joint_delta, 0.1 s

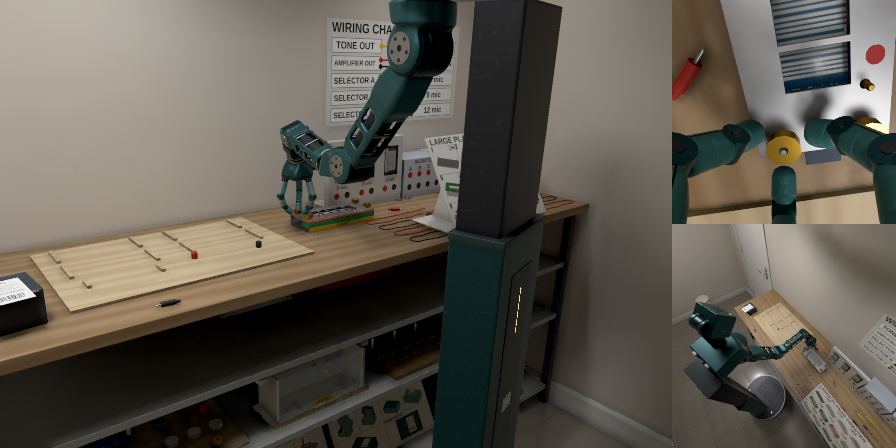R joints 17 33 74 -24 -75 -142, 571 -200 57, -1 0 -100, -57 82 1, 33, tips 0 -25 153, 22 13 152, -21 12 152. Torso joints 743. Base. Camera -476 1026 503, 57 -77 -29, -80 -60 2

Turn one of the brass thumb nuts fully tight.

R527477538635554284493t500505500i496497500m504498501 B500500500
